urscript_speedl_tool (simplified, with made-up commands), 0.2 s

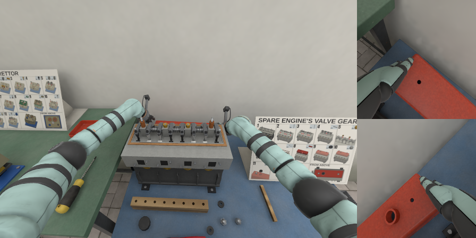R 130 509 508, -85 37 37, 51 73 45, 27, tips 46 87 63, 23 122 79, 4 131 83. L -109 502 550, 87 49 9, 48 -80 -37, 28, tips 46 -87 63, 23 -123 77, 4 -131 82. Base. Head 13 31. Camera 1344, -2 65 76, 100 4 0

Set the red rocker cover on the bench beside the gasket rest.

right: speedl(in_tool([0.091, -0.085, -0.074, 0.00, 0.00, 0.00]), a=5)
right: rq_move(219)
right: set_thumb([0.000, 0.000, 0.000])
right: set_index([0.000, -0.007, 0.008])
right: set_middle([0.000, -0.006, 0.001])
left: speedl(in_tool([0.065, 0.126, -0.030, 0.00, 0.00, 0.00]), a=5)
left: rq_move(215)
left: set_thumb([0.000, 0.000, 0.000])
left: set_index([0.000, 0.007, 0.009])
left: set_middle([-0.005, 0.001, 0.006])
set_base([0.000, 0.000, 0.00])
set_head([0.00, 0.00])
